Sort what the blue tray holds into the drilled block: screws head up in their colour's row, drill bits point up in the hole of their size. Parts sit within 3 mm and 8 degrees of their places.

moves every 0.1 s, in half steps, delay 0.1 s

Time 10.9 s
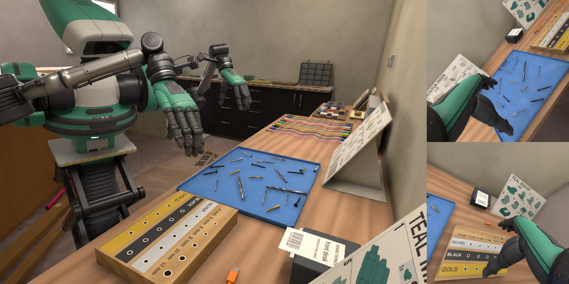C519 R485548390500600500565500424096t515488623i521606624m504606625r487607622l472604602e392527382 L517545498500600499436501577096t515512623i521394624m504394625r487393622l472396602e477554573

hold
R498498501 L500498500
R498496501e504504498 L500496500e507506496
Re507512496 Le513514491
R500498500e511520494 Le522522486
Re513520495 Le525524484
Re515524494 Le528526480
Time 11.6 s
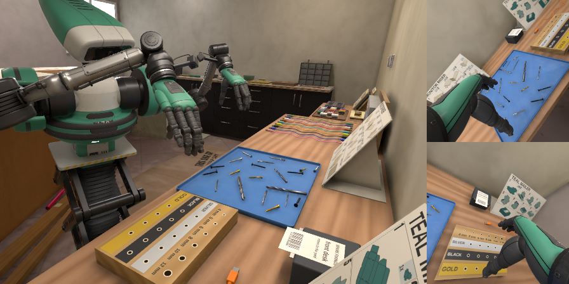C519 R485548391500600500565500424096t515488623i521606624m504606625r487607622l472604602e392529381 L517545498500600499436501577096t515512623i521394624m504394625r487393622l472396602e479556572

Re515524494 Le530524479
R498498501e515524494 Le528524480
R500500500e513522495 Le526522481
Re510516497 L500498500e519516485
R500500500 L500502500e514510488
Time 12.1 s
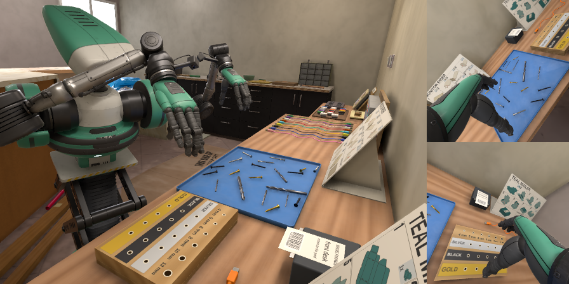C519 R485548390500600500565500424096t515488623i521606624m504606625r487607622l472604602e396535380 L517545498500600499436501577096t515512623i521394624m504394625r487393622l472396602e486562567

Le506504494
L498500501
hold
hold
hold
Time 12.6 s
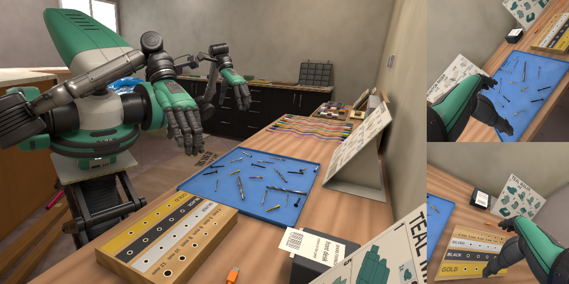C519 R485547390500600500565500424096t515488623i521606624m504606625r487607622l472604602e397536380 L517545498500600499436501577096t515512623i521394624m504394625r487393622l472396602e488563566

hold
B500503505
B499510518
B498520536
B496530552
B495538564
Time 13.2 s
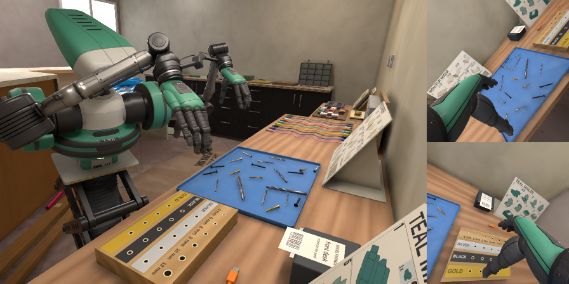C519 R491548396500600501568500427096t515488623i521606624m504606625r487607622l472604602e404536383 L518545505501600500433501574096t515512623i521394624m504394625r487393622l472396602e487563573

B493542571
B493541573
B494538569
B495532559
B497525544
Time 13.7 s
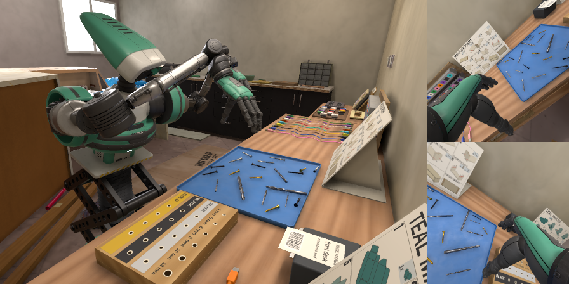C519 R523548441500600500583500445096t515488623i521606624m504606625r487607622l472604602e442536406 L525545553500600499417501556096t515512623i521394624m504394625r487393622l472396602e477564610

B498515526
hold
hold
L497496492
hold
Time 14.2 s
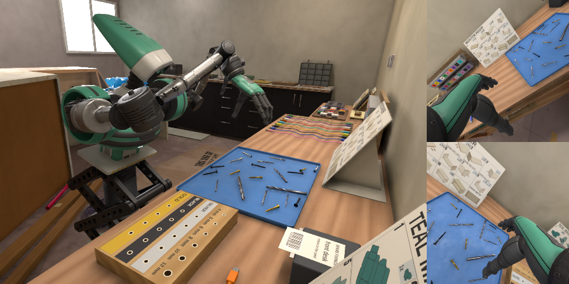C519 R531548458500600500588500452096t515488623i521606624m504606625r487607622l472604602e453536416 L523545570500600499413501549096t515512623i521394624m504394625r487393622l472396602e471564622

hold
hold
hold
hold
hold
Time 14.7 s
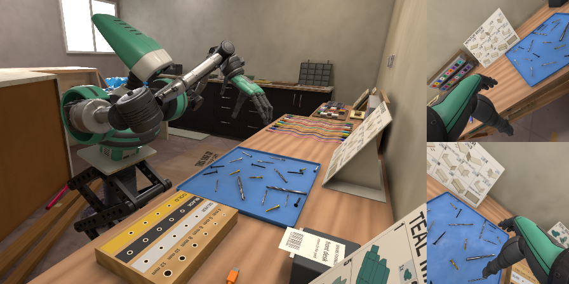C519 R531548458500600500588500452096t515488623i521606624m504606625r487607622l472604602e453536416 L523545570500600499413501549096t515512623i521394624m504394625r487393622l472396602e471563622

hold
E499499
E484492
E459480
E433468
E423463
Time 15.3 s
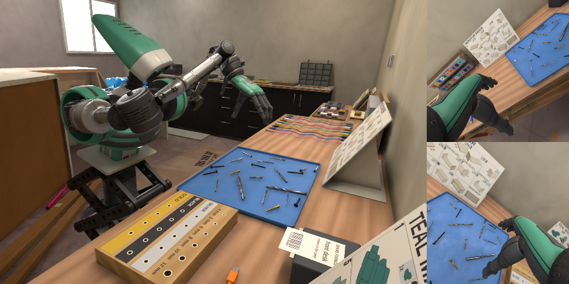C519 R531548457500600500588500452096t515488623i521606624m504606625r487607622l472604602e453536416 L523545569500600499413501549096t515512623i521394624m504394625r487393622l472396602e471563622

E437469
hold
hold
hold
hold
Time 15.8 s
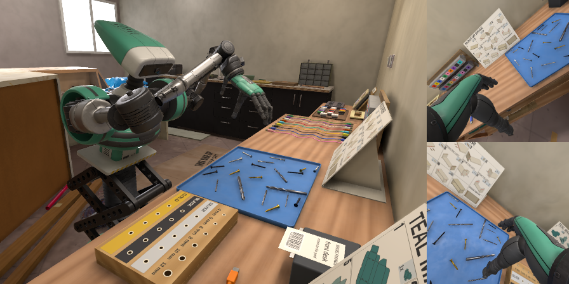C519 R531548457500600500588500452096t515488623i521606624m504606625r487607622l472604602e453536416 L523545569500600499413501549096t515512623i521394624m504394625r487393622l472396602e471563622

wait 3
Rm500498500
Ri498500500m500481499r500489501l500498501
Ri496500500m500456485r500458494l502476507
Ri495500500m502444462r502436467l506446496
Rm502458456r503448447l507438468
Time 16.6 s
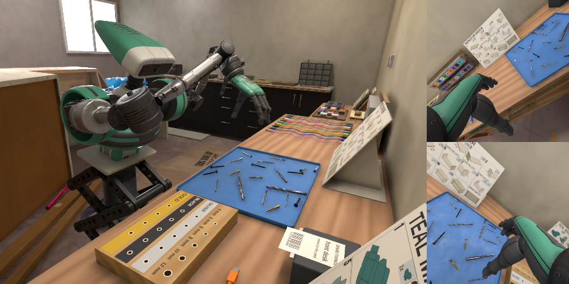C519 R531548457500600500588500452086t515488623i518605624m504573618r487578620l473590608e453536416 L523545569500600499413501549096t515512623i521394624m504394625r487393622l472396602e471563622

Ri498500500m502481468r502475456l504462454
Rl502488462
Rm500499494l500500484
Rm500500495r500501495l501500495
Lm500502500
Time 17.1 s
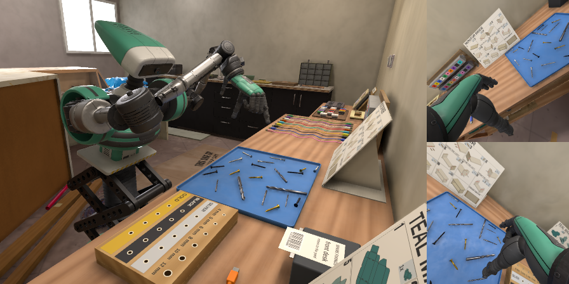C519 R531548457500600500588500452072t515488623i516605624m506543577r490539570l478539561e453536416 L523545569500600499413501549096t515512623i521394624m504394625r487393622l472396602e471563622

Li498500500m500519499r500511501l500502501
Rl500500499 Li496500500m500544485r500542494l502524507
Li495500500m501556462r502564467l506554496
Lm502542456r503552448l507562468
Li498500500m502519468r502525456l504538454
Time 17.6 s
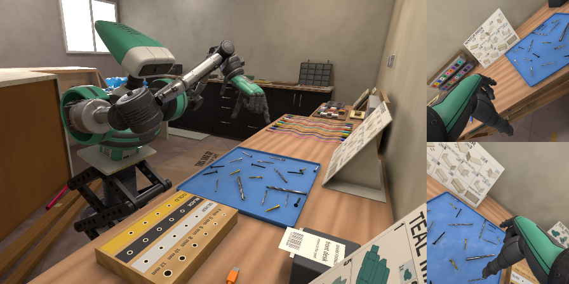C519 R531548457500600500588500452072t515488623i516605624m506543574r490540566l479539560e453536416 L523545569500600499413501549076t515512623i517395624m505447600r488449604l476436606e471563622

Lm501504487l502512463
Lm501501494r500500495l500499483
Lm500500495r500499495l501500494
R501500502502500499500 Lr500500498l500500498
R501500506506500499500 Lr500500498
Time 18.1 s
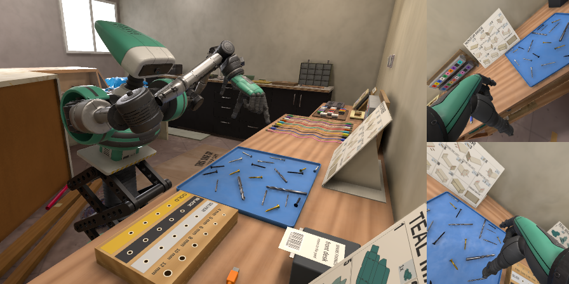C519 R531548457500600500588500452072t515488623i516605624m506543574r490540566l479539560e453536416 L523545569500600499413501549072t515512623i516395624m506457575r490460568l479461560e471563622

R504500513516500496500e494496492 Lr500500498
R507498523529500495500e486490485 Lr500500498
R507496532543502492500e480486478 Lr500499499
R507488541555504490500e472486471
R504480549568508493500e469486469
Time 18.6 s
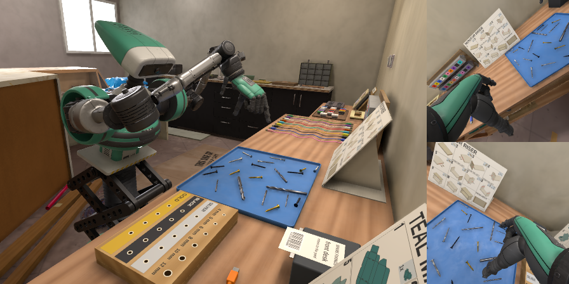C519 R533547464504597523588508452072t515488623i516605624m506543574r490540566l479539560e451535413 L523545569500600499413501549072t515512623i516394624m506456574r490460566l478461560e471563622

R502464553582512495500e469486469
R500446554596518499500e460484464
R498422546606524503500e454482462
R497398530615528507500e452486461
R500380509621532514500e450488462
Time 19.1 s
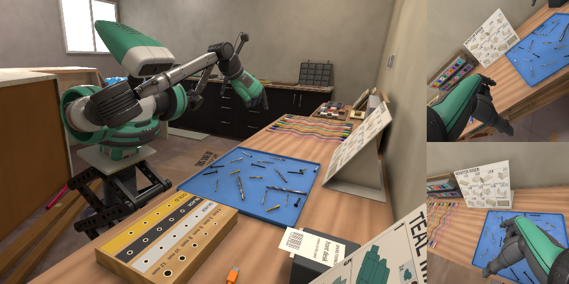C519 R534533479514555582581542459072t515488623i516605624m506543574r490540566l479539560e442531405 L523545569500600499413501549072t515512623i516394624m506456574r490460567l478461560e471563622

R505366482625534518500e446486464
R506362454626536520500e446488467 Le493496504
R508364427627534522500e446492469 Le496496502
R509380402621532523500e451496473
R512392385613530520500e453496477 Le509502496
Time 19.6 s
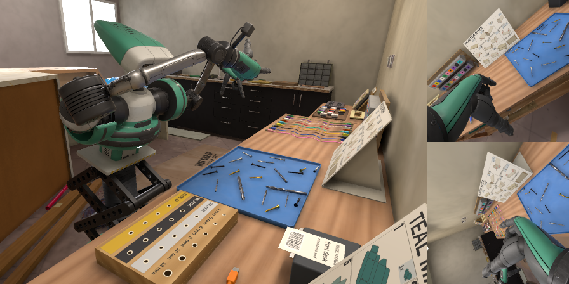C519 R536497470540462583563577505072t515488623i516605624m506543574r490540566l479539560e430528397 L523545570500600499413501549072t515512623i516394624m506456574r490460567l478461560e470563623

R508414382600526517500e457496481
R505438388588522515500
R500454402572518511500
R499470422555514508500
R499482449536508505500
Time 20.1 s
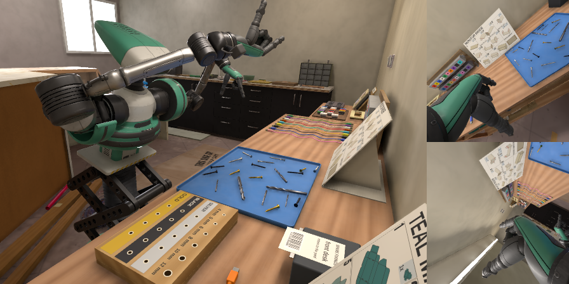C519 R539478440560424527559564550072t515488623i516605624m506543574r490540566l479539560e420527393 L523545569500600499413501549072t515512623i516394624m506456574r490460567l478461560e472564622

R499492476517504503500
hold
hold
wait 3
R499500498503500501500
R500500491507502501500
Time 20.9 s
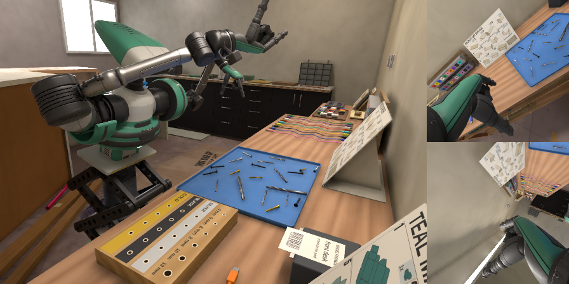C519 R539477435562423517559559555072t515488623i516605624m506543574r490540566l479539560e418527392 L523545569500600499413501549072t515512623i516394624m506456574r490460567l478461560e472564622

R499500480516506501500
R500502469526508503500
R500508460534512505500
R501516448543514510500e479498495
R501530435549520514500e479498495
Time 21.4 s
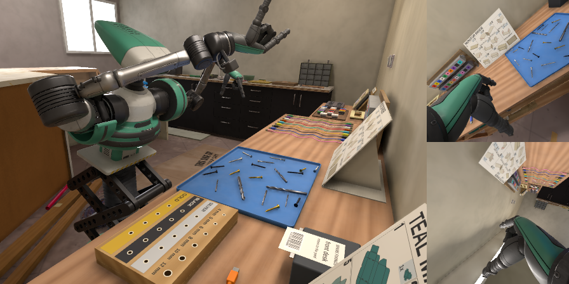C519 R539477429564423501561551561072t515488623i516605624m506543574r490540566l479539560e416527391 L523545569500600499413501549072t515512623i516394624m506456574r490460567l478461560e472564622

R502548419555524520500e476504492
R498568411559530524500e476504492
R493596405563534531500e476506492
R484620405566540539500e471504492
R467644398574544546500
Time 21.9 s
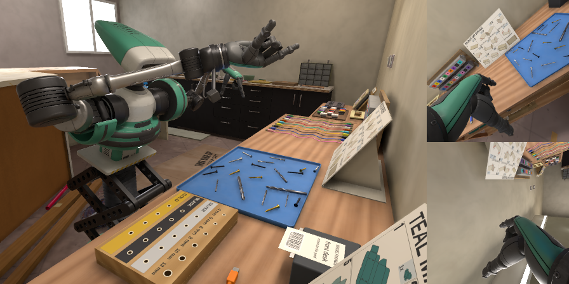C519 R539492407571446454568532566072t515488623i516605624m506543574r490540566l479539560e410528389 L523545569500600499413501549072t515512623i516394624m506456574r490460567l478461560e472564622

R439656381590554547500
R401664364613568542500e445510489
R366660365630582532500e439514490
R351632384631592513500e438514493
R356600408621596500500e444518495
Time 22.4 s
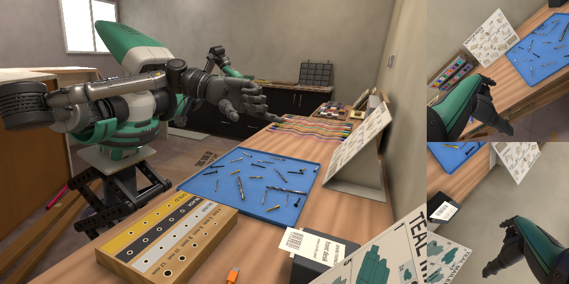C519 R520534375540530413589510545072t515488623i516605624m506543574r490540566l479539560e399531387 L523545569500600499413501549072t515512623i516394624m506456574r490460567l478461560e472564622

R370570431606594492500e452516497
R380554452593592489500e453516499
R391544469580586489500e458514501
R403538479570580492500
R416530488562572494500
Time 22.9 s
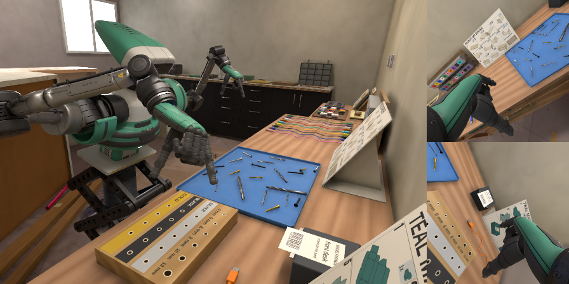C519 R485556361490592462595497469072t515488623i516605624m506543574r490540566l479539560e385536386 L523545569500600499413501549072t515512623i516394624m506456574r490460567l478461560e472564622

R430522494552562497500
R444516499542552499500
R455510500531540500500
R469506500521528501500
R482502500512516501500
